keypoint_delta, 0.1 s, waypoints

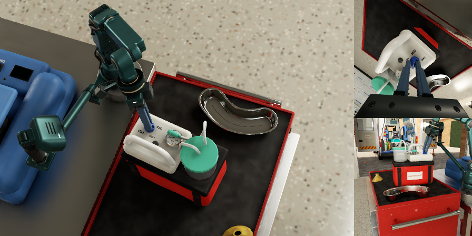R -188 1359 573, 15 94 -31, -7 32 95, 13. Camera 1589, -7 92 39, 100 8 0

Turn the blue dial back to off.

R501501500501495487496505510
